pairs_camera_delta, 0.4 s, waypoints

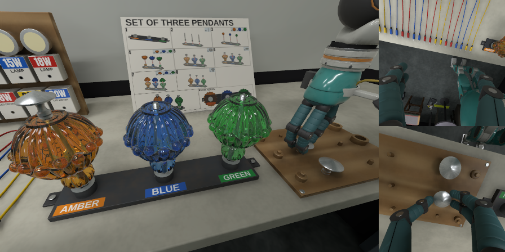R 242 31 331, 0 85 53, -88 25 -41, 31, tips 0 -25 146, 12 23 147, -12 23 147. L -424 -49 -15, 0 85 53, 93 -20 31, 126, tips 0 75 145, 12 -74 147, -12 -74 147. Base. Head -18 32. Camera 243, 0 -85 -53

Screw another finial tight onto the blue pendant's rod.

R: position x=+0 y=+0 z=+0 grip=-16 thumb thumb_x=+0 thumb_y=+12 thumb_z=-4 index index_x=+0 index_y=-7 index_z=-2 middle middle_x=+0 middle_y=-9 middle_z=-4 | L: position x=+0 y=+0 z=+0 | base forward=+0 left=+0 turn_left=+0.0
